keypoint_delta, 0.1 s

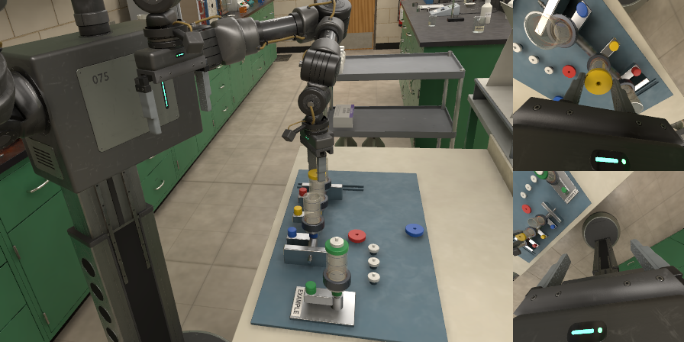R -155 244 702, 0 100 0, -62 0 -78, 110. L 116 548 1011, 0 100 -1, -29 1 96, 47. Camera 738, -4 46 89, 100 9 0

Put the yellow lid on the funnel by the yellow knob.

R500500500501500500501500500 L500501500497501511504501489
